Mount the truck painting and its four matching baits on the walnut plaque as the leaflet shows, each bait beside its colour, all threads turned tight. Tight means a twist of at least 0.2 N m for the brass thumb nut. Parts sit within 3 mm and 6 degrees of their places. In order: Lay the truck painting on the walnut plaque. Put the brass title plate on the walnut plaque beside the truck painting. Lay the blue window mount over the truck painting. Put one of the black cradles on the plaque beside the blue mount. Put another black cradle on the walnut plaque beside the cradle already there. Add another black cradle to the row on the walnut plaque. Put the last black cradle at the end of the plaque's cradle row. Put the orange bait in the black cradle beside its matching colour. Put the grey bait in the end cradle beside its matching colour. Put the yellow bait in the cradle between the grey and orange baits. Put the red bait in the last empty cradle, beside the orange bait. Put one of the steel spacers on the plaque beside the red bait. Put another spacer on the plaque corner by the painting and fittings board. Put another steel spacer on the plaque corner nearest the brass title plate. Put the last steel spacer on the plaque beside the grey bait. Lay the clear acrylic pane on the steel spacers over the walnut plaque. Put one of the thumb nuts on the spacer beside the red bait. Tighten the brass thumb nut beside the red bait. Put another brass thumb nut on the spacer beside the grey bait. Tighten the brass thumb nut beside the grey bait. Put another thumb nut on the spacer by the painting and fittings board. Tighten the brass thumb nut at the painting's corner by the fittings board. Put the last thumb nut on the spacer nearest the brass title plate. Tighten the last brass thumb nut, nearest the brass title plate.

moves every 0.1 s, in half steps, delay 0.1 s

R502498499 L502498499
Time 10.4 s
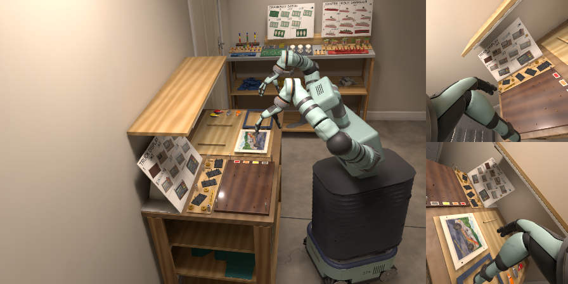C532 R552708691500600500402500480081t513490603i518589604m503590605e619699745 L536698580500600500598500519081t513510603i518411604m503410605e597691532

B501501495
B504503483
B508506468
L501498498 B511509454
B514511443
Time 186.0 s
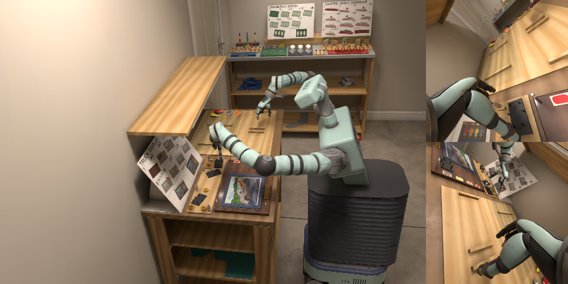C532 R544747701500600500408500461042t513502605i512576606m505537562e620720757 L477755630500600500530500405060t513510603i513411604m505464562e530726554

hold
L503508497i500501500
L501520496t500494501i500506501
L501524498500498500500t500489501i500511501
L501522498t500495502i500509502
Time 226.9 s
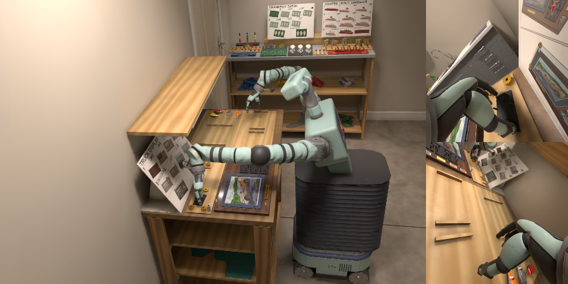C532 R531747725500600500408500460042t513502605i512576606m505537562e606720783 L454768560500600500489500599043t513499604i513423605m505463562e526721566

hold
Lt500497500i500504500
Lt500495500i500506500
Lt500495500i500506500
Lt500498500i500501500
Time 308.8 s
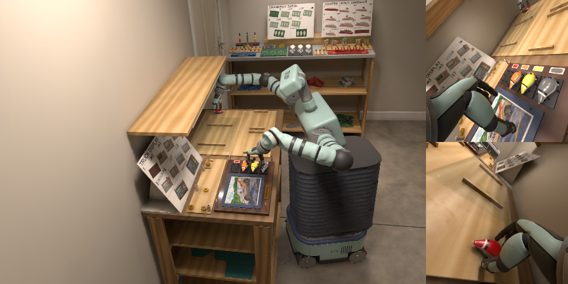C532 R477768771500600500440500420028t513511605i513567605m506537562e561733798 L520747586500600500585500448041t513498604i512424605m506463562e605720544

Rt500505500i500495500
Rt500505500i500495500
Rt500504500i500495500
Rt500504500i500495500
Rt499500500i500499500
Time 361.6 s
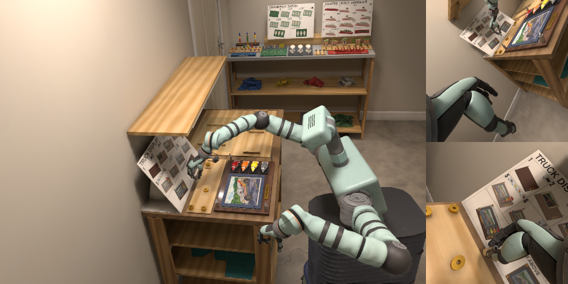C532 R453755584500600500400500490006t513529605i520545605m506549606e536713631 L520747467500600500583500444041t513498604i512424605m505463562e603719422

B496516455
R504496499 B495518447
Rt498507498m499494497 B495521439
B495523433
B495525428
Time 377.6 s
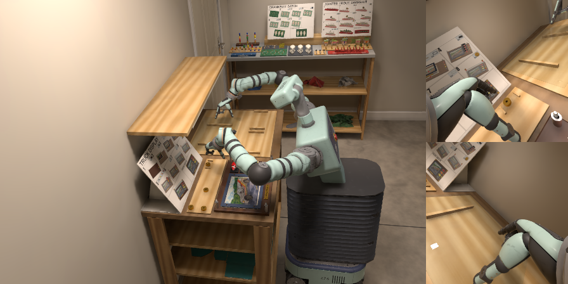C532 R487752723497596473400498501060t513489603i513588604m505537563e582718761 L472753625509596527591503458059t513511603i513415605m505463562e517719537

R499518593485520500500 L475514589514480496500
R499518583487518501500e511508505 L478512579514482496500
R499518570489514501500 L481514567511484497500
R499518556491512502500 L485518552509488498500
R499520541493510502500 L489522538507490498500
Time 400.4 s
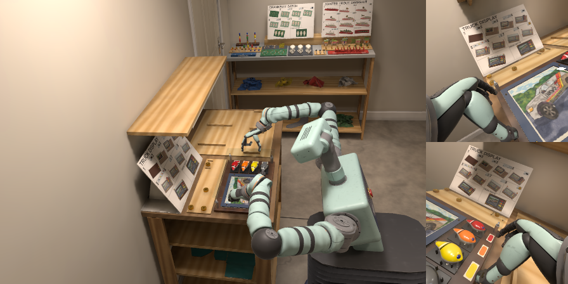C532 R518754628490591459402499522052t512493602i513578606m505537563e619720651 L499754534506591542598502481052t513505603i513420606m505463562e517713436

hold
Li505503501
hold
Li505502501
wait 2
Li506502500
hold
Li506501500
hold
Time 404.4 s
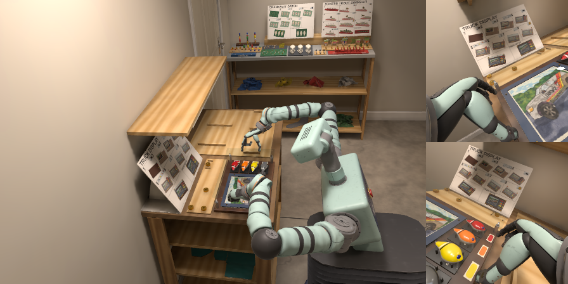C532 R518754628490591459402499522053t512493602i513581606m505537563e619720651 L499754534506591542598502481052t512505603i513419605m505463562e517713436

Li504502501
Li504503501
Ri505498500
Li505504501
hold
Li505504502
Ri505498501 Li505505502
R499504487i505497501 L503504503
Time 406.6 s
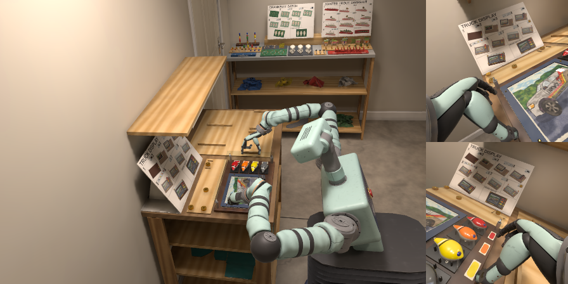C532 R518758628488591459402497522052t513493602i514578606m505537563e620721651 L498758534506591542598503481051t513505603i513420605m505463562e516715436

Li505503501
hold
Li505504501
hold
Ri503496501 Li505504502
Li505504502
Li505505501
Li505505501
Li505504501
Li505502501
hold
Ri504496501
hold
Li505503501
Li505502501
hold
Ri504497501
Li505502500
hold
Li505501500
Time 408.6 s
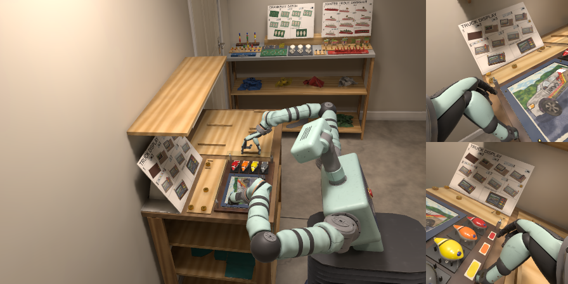C532 R518758628488591459402497522052t513493602i513579606m505537563e620721651 L498758534506591542598503481052t513506603i513419606m505463562e516715436

hold
Ri505497501 Li505502501
hold
Li504503501
Li504504501
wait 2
Ri504497501
Li504504501
Ri505498501
Li504504501
Li504504501
L505498504i504505502
R501496490502496501500i504498500 L506500502
R501498490 L506502502
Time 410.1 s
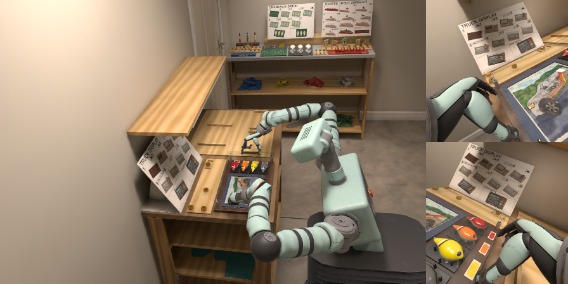C532 R518758628489591459402497521052t513493602i513580606m505537563e620721651 L498759534506591542598503481051t513506603i513421606m505463562e516715436

R500500492i504499500 L505502504
R502502492 L505502504i505503501
R503502490i504499501 L505504504i505502500
R500500492i504498501 L503504503
R500500492 L503502503i504501500
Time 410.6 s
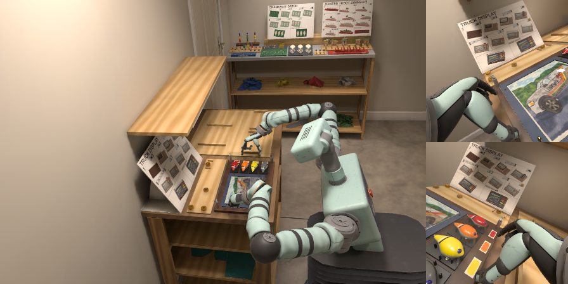C532 R518760628489591460402497521053t513493602i513580606m505537563e620721651 L498761534506591542598503481051t514506603i514420606m505463562e516716436

R500502492i504497501 L506502502
R500502492 L506502502
R500500492 L503502503
R498500491 L501502504
R496500493 L499500504i503502501
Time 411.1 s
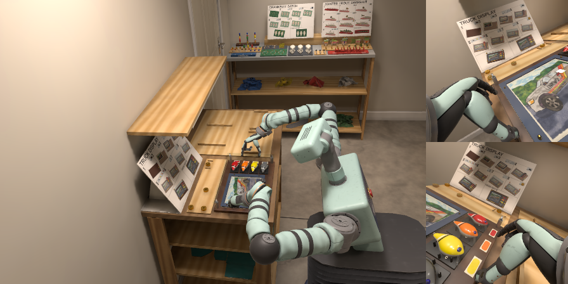C532 R518762628489591460402497521052t513493602i513580606m505537563e619721652 L498762534506591542598503481052t514506603i514420606m505463562e516717436

hold
R498498491 L503498505
R500500492 L503500503
R503500490i504500500 L506500502
R505500491i503500500 Li503501500
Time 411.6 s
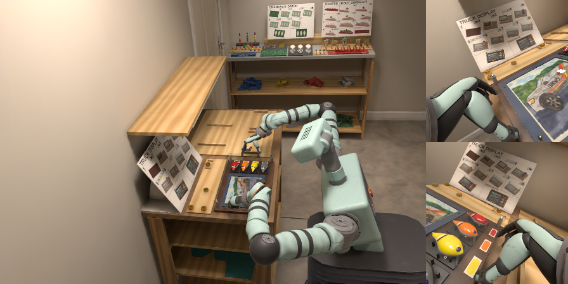C532 R518762628489591460402497521052t514493602i514579606m505537563e619721652 L498763534506591542598503480052t514506603i513420606m505463562e515718436

R505498491 L508498502
R505498491 L510498503
R505498491 L508498502
R505496491 L508498502
R503496490i503498501 L506496502
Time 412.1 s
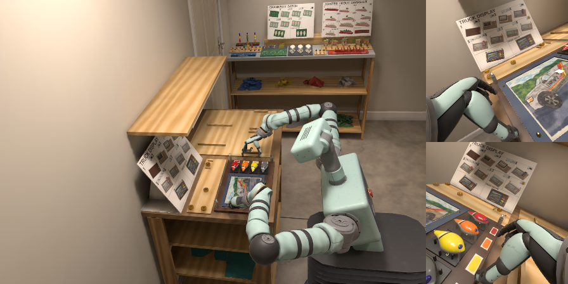C532 R519763628489591460402497521052t514494602i514580606m505537563e620721651 L499763534506591542598503480052t514505603i513419605m505463562e515718436

R500496492 L503496503i503503501
R498496491 L501498502
R496496491i502497501 L501498502i503504501
L501498504
R498496493 L501498504
Ri503498500
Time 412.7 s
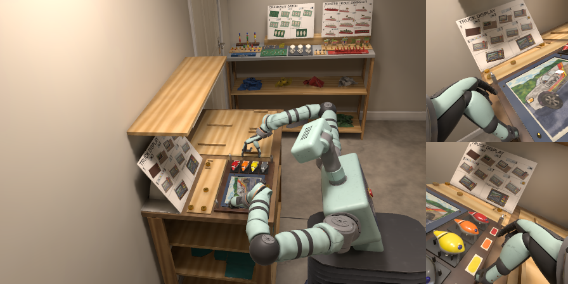C532 R518763628489591460402497521052t513494602i513580606m505537563e619721652 L498763534506591542598503480051t514505603i513420606m505463562e515718436

R502496492i503499500 L504498501
R503496490 Li502503501
Lt504500501
Li502504501
hold
Lt503499500
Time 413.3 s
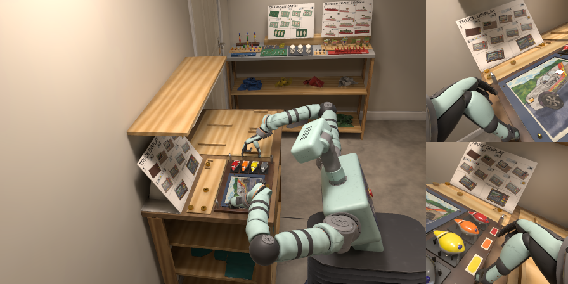C532 R518763628489591460402497521052t513494602i513580606m505537563e619721651 L498763534506590542598503480051t514506603i513421606m505463562e515718436

Li502503501
Ri503498501
Lt504500500
hold
Li502502500
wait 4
Ri503499500
Li502502501
hold
hold
hold
Ri503498501
hold
Ri504498501
hold
hold
Li502502500
hold
Li502501500
hold
Li502502501
hold
Ri503498501 L503498503
Li502503501
hold
hold
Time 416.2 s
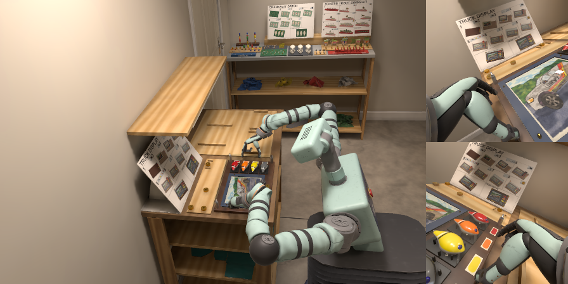C532 R518763628489591460402497521052t513494602i513580606m505537563e619721651 L498763534506590542598503480052t514506603i513420606m505463562e515718436

hold
Ri503498500 Li502502500
R502494494i503499500 L504498501
R501494502 L502498492
R504492509 L501496484
R506482514 L498484479
R506470514t498498502i499503500 L498472477t498503500i499493499
R504468509t496496501i497508498 L501468484t496504500i498490498
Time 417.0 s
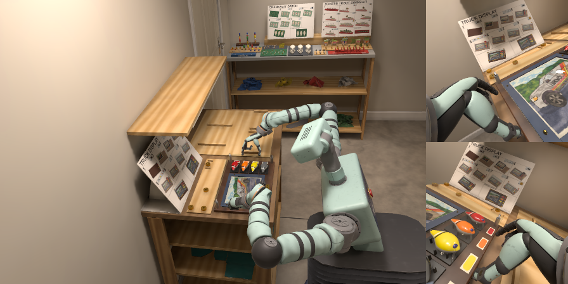C532 R519760631489591459402497520053t517493603i516580606m505537563e621721651 L498761530506590542598503480052t517507603i515421606m505463562e518717431

R503474505i497509498 L500472492i498491498
R502484501 L501484498t497502500i499495499
hold
hold
hold
hold
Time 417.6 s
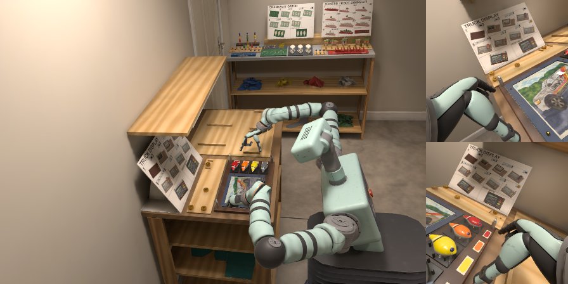C532 R519757632489591460402497520061t513490603i513589604m505537563e621720651 L498757529506591542598503480061t512511603i513412604m505463562e519716431

Ri501500500m500500504
Ri503500500m499503519
Ri506501500m499522536
Ri506501500m500543537
Rm501549523
Rm501531507
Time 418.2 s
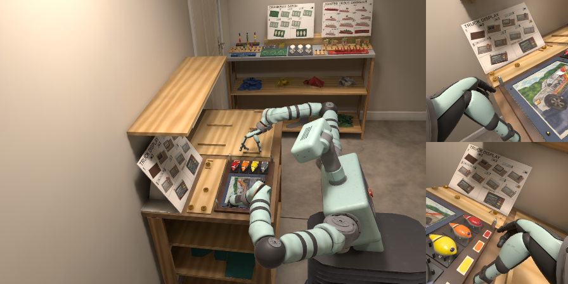C532 R519757632489591460402497520079t513490603i520590604m505573605e621720651 L498757529506591542598503480061t512511603i513412604m505463562e519716431

Rm501517500
hold
hold
hold
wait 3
R499480498t500510501i500492501m500495500 L501488490498500501500t500491501i500504501
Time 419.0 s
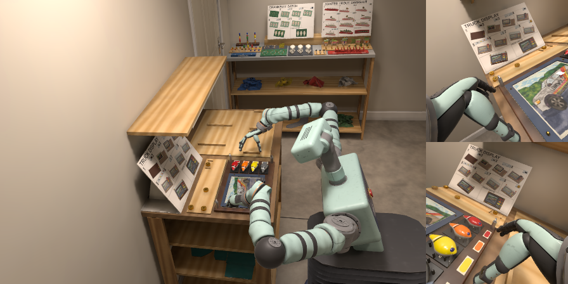C532 R519757632489591460402497520081t513489603i520590604m506590605e621720651 L498757529506591542598503480061t512511603i513412604m505463562e519716431

R492462498502500499500t500515501i500486501m500490500 L502478480496500501500t500486501i500510501
R473454494507502498500t500516501i500485501m500488500 L503474468493500502500t500485501i500512501
R451456490511502497500t500513500i500488500m500488500 L504476457489500503500t500488500i500510499
R429472488516500496500t500513500i500488500m500488500 L502476449485500502500t500487500i500509499
R412488488520500495500t500506500i500490500m500488500 L502478442481500501500t500487500i500511500
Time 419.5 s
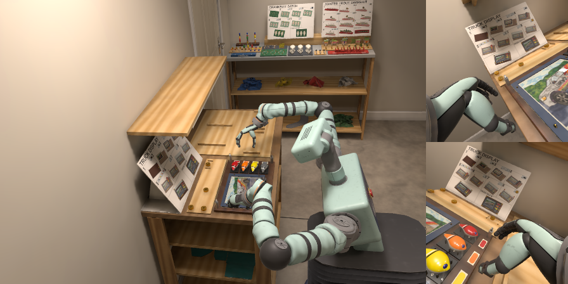C532 R510748631491593465402498521054t513508604i520572605m505576605e607719653 L498752521504593535598503480037t512494604i513426605m505463562e525712425

R404500485522500496500t500506500i500495500m500489500 L503478437481500503500t500499500i499506500
R404504485521500498500i500497500m500495500e386494482 L505478433481500503500t500498500i500504500m500500499
R406506486521502498500t500501500m500500499 L504480435481500503500t500501500i500502500m500501500
R408506486524502496500t500505500i500496500m500499500 L503482438481500503500t500497500i500505500
R414512488522502496500t500499500i500499500m500499500 L503484445481500501500t500496500i500505500m500500501
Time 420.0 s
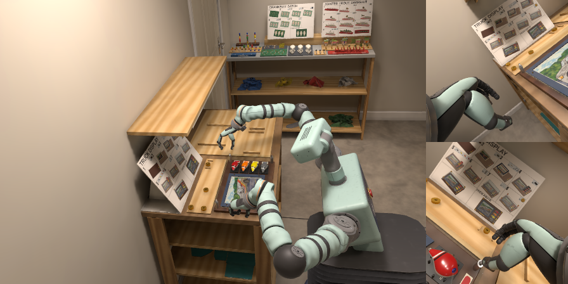C532 R484749629497599483402500520037t513514604i520564605m505565605e577718648 L498747503502598518598502479025t512487605i513435605m506463562e534711415

R422518488519502497500t500504500i500498500m500496500 L503488451483500501500t500499500i500501500
R436526490517500499500t500499500i500501500m500499500 L504490457487500503500t500495499i500504499m500500499
R450532492513500499500 L503492461489500501500t500498500i500501500m499500500
R468534497508500500500 L503496468489500501500t500497500i500503500m500500499
R482534499506500502500 L503500474489500501500t500497500i500503500m500500498
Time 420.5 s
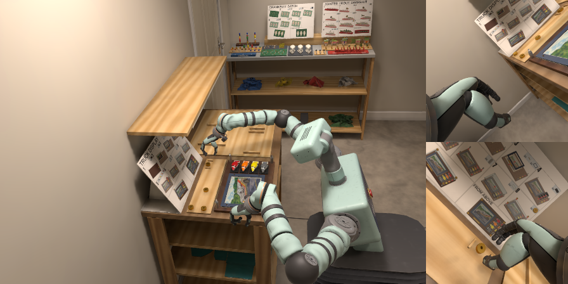C532 R465756627501600498402501521034t513516604i520563605m505563605e560721639 L498745490500600505598501479018t513482604i513440605m505464562e540712410

R492530500 L503504482t500499500i500499500m500500501
R498522499 L503506488496500501500t500501500i500499500m500500501
L502502492
R502500499 Lt500501500
hold
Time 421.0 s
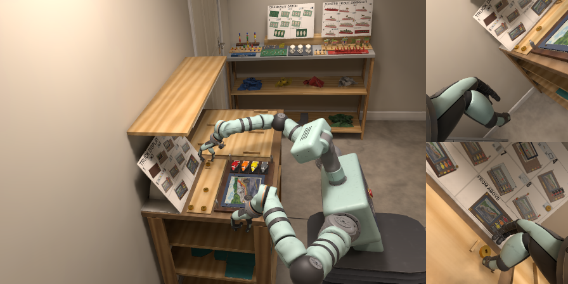C532 R463763627500600500402500521035t513515604i520563605m505563605e559723639 L498747486500600500598500479018t513482604i513440605m505464562e541712409

hold
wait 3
R503498503
hold
hold
hold
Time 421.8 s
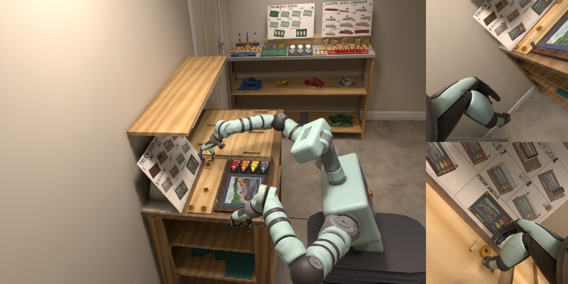C532 R463763627500600500402500521035t513515604i520563605m505563605e559724639 L498747486500600500598500479018t513482604i513440605m505464562e541712409

R502510499502500501500
R502524499
R502526499
R502518499
R504508499
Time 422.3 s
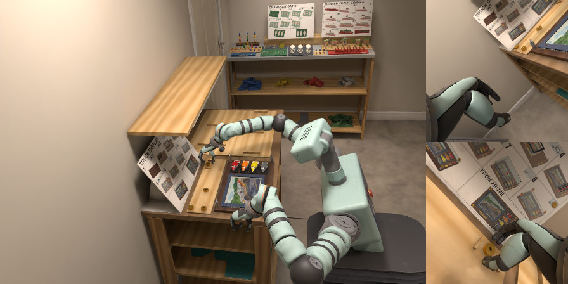C532 R463768627500600500402500521035t513515604i520563605m505563605e559726640 L498747486500600500598500479018t513482604i513440605m505464562e541712409

hold
hold
hold
Rt500505500i500495500m500495500
hold
Ri500495500
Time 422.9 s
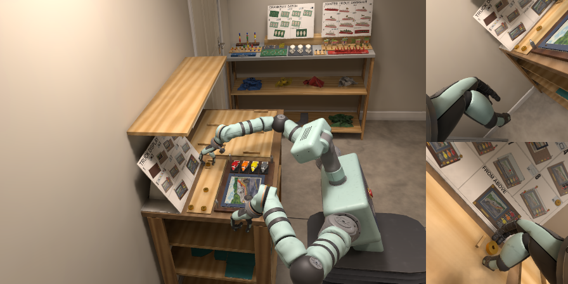C532 R463769627500600500402500521031t513517604i520561605m505561605e559726640 L498747486500600500598500479018t513482604i513440605m505464562e541712409

Rt500504500i500495500m500495500
Rt500504500i500495500m500495500
Rt500504500i500494500m500495500
Rt500504500i500494500m500495500
Rt500501500i500498500m500499500
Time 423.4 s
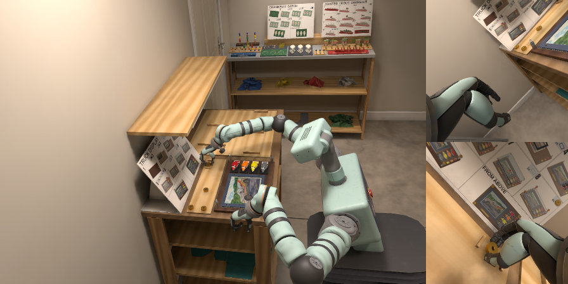C532 R463769627500600500402500521020t513522605i520554606m505554605e559726640 L498747486500600500598500479018t513482604i513440605m505464562e541712409

Rt500508498i499496499m500498499
Rt501515495i499494497m500495497
Rt502519494i498492497m499493497
Ri498491497
R502490501i498489497m499492497
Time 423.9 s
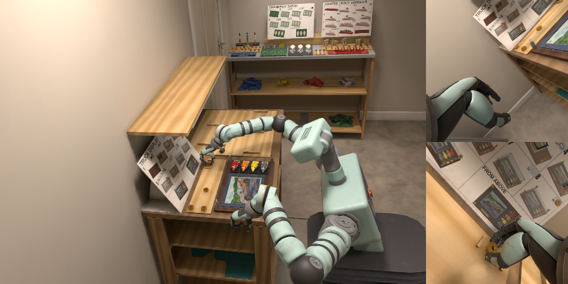C532 R463769627500600500402500521017t513524604i520554605m505554605e559726640 L498747486500600500598500479018t513482604i513440605m505464562e541712409

R502480501
R502468499
R502462499
R502462499
R502468499
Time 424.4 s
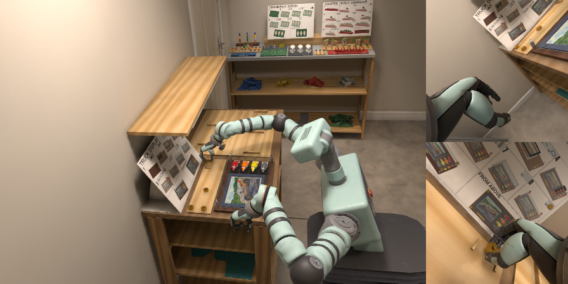C532 R463763627500600500402500521017t513524604i520553606m505553605e559723639 L498747486500600500598500479018t513482604i513440605m505464562e541712409

R502480499
hold
R502494501
hold
hold
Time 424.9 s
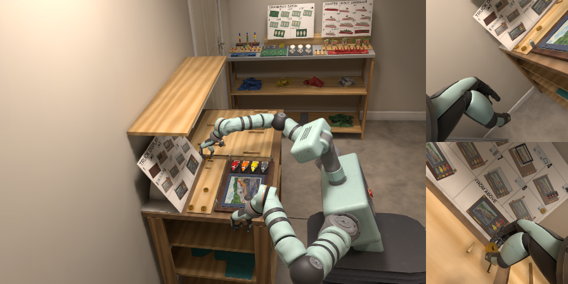C532 R463759627500600500402500521017t513524604i520553606m505553605e559723639 L498747486500600500598500479018t513482604i513440605m505464562e541712409

B497497500
B489487500
R508496502500500500500 B480475500
B474467500
B472466499
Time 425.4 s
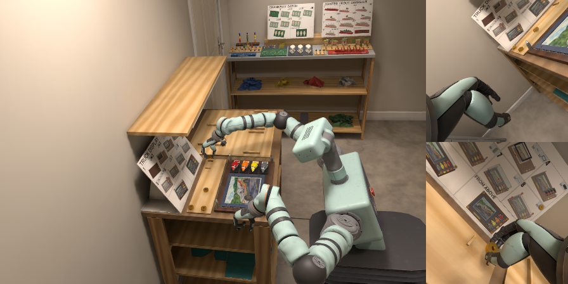C532 R470759633500600501402500521017t513524604i520553606m505553605e569722647 L505747492500600501598500479018t513482604i513440605m505464562e551712417

B476471499
B485481500
hold
hold
hold
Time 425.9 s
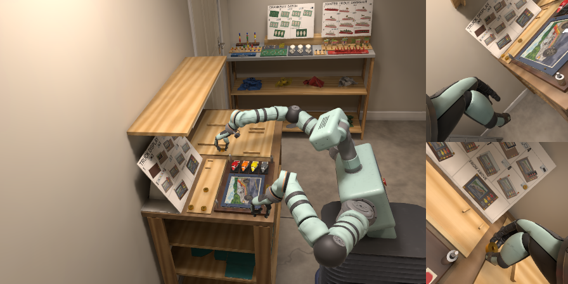C532 R482760643500600500402500521017t513524604i520553606m505553605e577723653 L517747502500600500598500479018t513482604i513440605m505464562e559713424

hold
hold
hold
hold
hold
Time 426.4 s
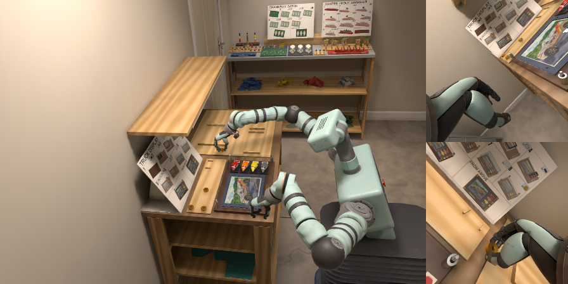C532 R482759642500600500402500521017t513524604i520553606m505553605e577723654 L517747501499600500598501479018t513482604i513440605m505464562e559712424

hold
hold
Li500499500
Lt500505501i501494501m500501505
Lt500512502i502486502m499495523
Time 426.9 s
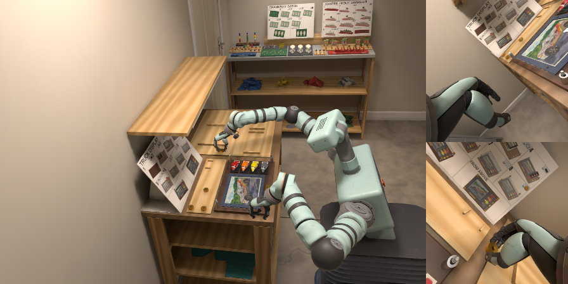C532 R482759642500600500402500521017t513524604i520553606m505553605e577723654 L516747501500600500598500479018t513482604i513439605m505464562e559712424

Lt500522500i504477500m499473539
Lt501520499i505480499m499455536
Lt501515498i503489498m501458520
Lt500509498i503494498
Lt500506499i502496499m501487500
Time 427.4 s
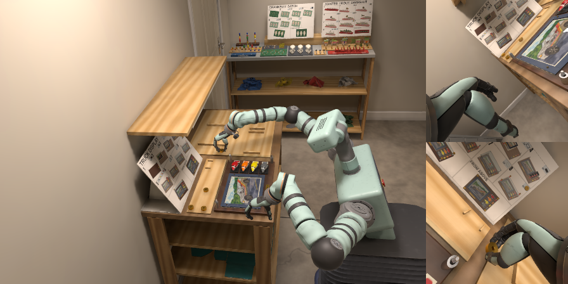C532 R482759642500600500402500521017t513524604i520553606m505553605e577723654 L516747501500600500598500479075t513506605i518415605m505422606e559712424

Li502498500m501490500
Lm500493500
Lt500498501i500503501m500501500
R505492497 L501492511500502500500t500492502i500508501m500509500
R505484495500502500500 L499484525500506500500t500487501i500512500m500511500
